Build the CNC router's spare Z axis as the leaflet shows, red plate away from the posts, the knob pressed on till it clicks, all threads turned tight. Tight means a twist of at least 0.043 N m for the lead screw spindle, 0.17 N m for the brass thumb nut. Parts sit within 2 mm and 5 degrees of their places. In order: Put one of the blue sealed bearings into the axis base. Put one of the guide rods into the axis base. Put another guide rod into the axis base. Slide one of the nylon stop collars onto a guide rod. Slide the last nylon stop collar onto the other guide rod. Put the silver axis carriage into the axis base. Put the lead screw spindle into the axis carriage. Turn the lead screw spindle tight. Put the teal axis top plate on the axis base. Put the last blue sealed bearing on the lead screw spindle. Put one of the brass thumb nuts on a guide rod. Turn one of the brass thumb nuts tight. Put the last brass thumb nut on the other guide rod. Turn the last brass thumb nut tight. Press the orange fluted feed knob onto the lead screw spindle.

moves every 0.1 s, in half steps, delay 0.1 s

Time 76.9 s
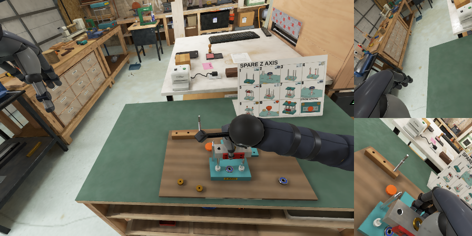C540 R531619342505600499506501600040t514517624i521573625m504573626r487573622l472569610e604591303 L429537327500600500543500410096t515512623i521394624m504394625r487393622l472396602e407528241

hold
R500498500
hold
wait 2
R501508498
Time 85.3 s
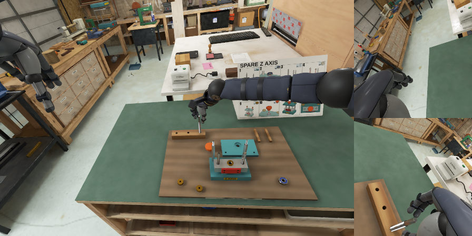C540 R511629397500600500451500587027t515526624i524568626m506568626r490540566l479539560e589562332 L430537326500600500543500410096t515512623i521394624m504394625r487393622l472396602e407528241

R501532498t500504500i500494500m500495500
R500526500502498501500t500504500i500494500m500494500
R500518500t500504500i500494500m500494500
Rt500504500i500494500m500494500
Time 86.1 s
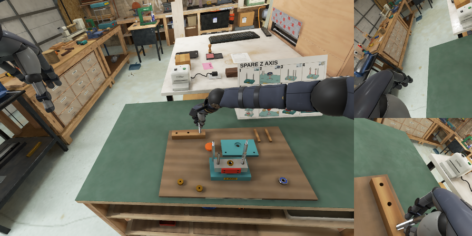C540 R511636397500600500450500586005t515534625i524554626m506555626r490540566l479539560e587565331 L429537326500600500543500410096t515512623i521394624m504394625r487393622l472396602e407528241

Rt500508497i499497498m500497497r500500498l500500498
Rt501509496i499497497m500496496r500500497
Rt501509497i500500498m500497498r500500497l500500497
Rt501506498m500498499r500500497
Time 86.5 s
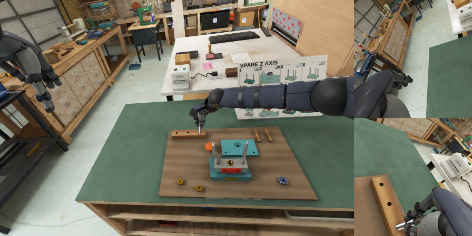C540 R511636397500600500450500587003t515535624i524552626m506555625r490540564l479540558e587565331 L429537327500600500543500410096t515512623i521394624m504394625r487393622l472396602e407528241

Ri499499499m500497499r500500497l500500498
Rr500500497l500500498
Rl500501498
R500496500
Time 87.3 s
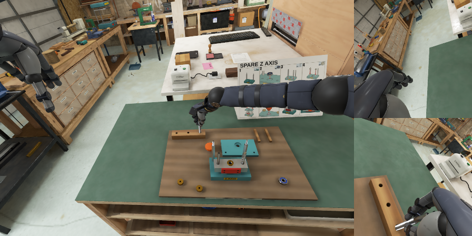C540 R511633397500600500450500587004t516536624i523554625m506555626r490541559l478541553e589563332 L429537327500600500543500410096t515512623i521394624m504394625r487393622l472396602e407528241

R514444473500490500500m500496498
R521444452498478499500t500507498m500495498r500501499l500500499
R528448436498472499500i499496499r500501499l500501499
R532448424500470500500r500501498l500501498
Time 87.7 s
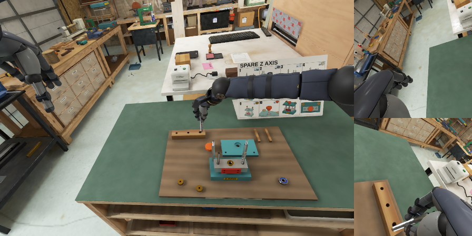C540 R514621389500600500441500581004t516536624i523554625m507555626r490542558l478541553e602558333 L429537327500600500543500410096t515512623i521394624m504394625r487393622l472396602e407528241

R536460415500468500500
R535474411498466499500r500501499e573476485
R536488409498466499500e568478481
R538496409498468499500e563482477
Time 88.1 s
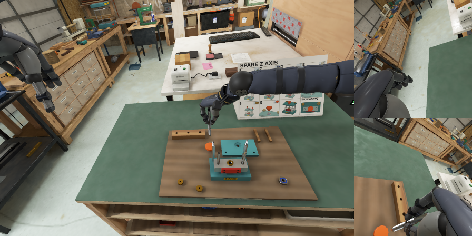C540 R522614371500600501424499565004t516536624i523554625m507555626r490543556l478542551e618553329 L430537326500600500543500410096t515512623i521394624m504394625r487393622l472396602e407528241

R538500407498468499500e559482476
R537502411498470499500
R532502420498474499500
R527502433498476499500
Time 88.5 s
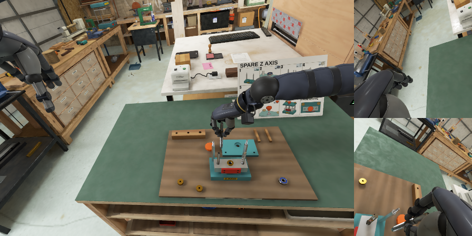C540 R530613352500600501411500547004t516536624i523554625m507555626r490543556l478542551e630550324 L430537326500600500543500410096t515512623i521394624m504394625r487393622l472396602e407528241

R520504448498480499500
R515506463498486499500
R508508477497492501500
R504510489
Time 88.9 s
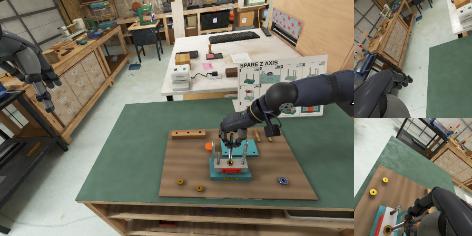C540 R534614342500600500406500535004t516536624i523554625m507555626r490543556l478542551e634548321 L429537326500600500543500410096t515512623i521394624m504394625r487393622l472396602e407528241

hold
hold
hold
hold
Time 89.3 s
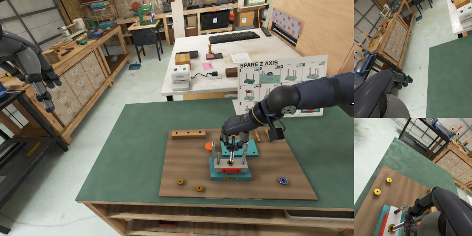C540 R534616341500600500406500534004t516536624i523554625m507555626r490543556l478542551e634549321 L429537326500600500543500410096t515512623i521394624m504394625r487393622l472396602e407528241

R500500500t499507498i500498499m499495497
R499502502
R497504501
hold
R499502502
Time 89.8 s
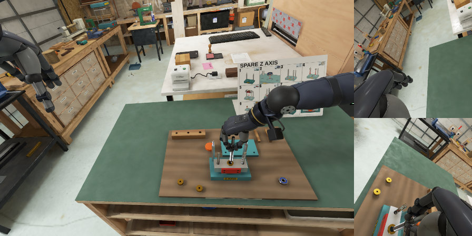C540 R534616342500600500406500534003t515536624i524554625m506555625r490543556l478542551e634549321 L430537326500600500543500410096t515512623i521394624m504394625r487393622l472396602e407528241

R499502502
R498504499
R500504500
R500504500
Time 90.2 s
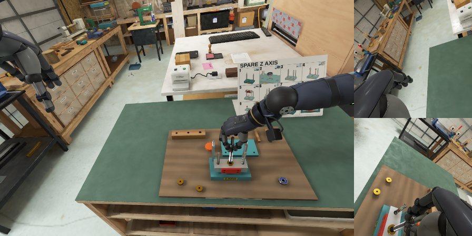C540 R534617342500600500406500534003t515536624i524554625m506555625r490543556l478542551e633550321 L429537326500600500543500410096t515512623i521394624m504394625r487393622l472396602e407528241

R501504498
R501504498
R501504498
R501506498
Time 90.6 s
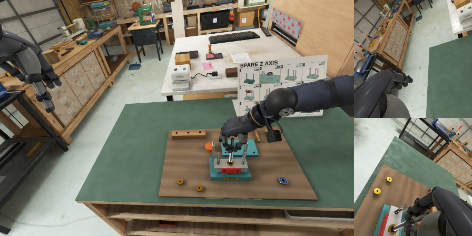C540 R534618342500600500406500534003t515536624i524554625m506555625r490543556l478542551e633550321 L429537326500600500543500410096t515512623i521394624m504394625r487393622l472396602e407528241

R499508497
R499510497
R499508496
R501508498
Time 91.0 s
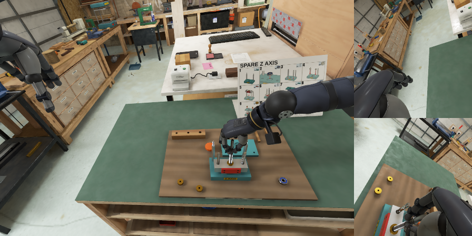C540 R534620341500600500406500534003t515536624i524554625m506555625r490543556l478542551e633551321 L429537326500600500543500410096t515512623i521394624m504394625r487393622l472396602e407528241

R501508498
hold
hold
R500502500500518500500
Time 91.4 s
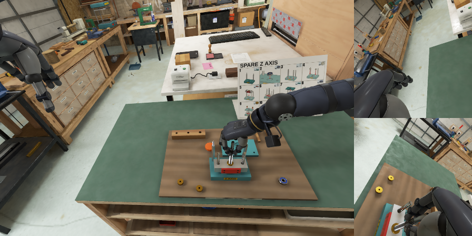C540 R534621341500600500406500534003t515536624i524554625m506555625r490543556l478542551e633551321 L430537326500600500543500410096t515512623i521394624m504394625r487393622l472396602e407528241

R500502500501538498500
R500502500501558498500
R500502500500574500500
R499502502502586501500e466552495
